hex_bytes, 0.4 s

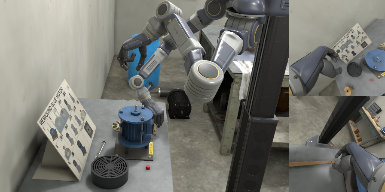R 102 849 1464, 1 100 1, 86 0 -51, 10, tips 15 29 124, 15 64 125, 6 44 75, -10 40 66, -21 39 59. L -20 427 1144, -2 100 -1, 98 2 -19, 26, tips 15 -27 124, 24 -67 125, 7 -67 125, -10 -40 66, -21 -39 59. Base. Camera 898, 2 43 90, 100 -5 0

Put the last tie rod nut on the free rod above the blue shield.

7F57F78F380B7E97E3E51800800800800800800800800800800800800800800800800800800800800800B9F800800800800800800800800800800800800800800800800800800
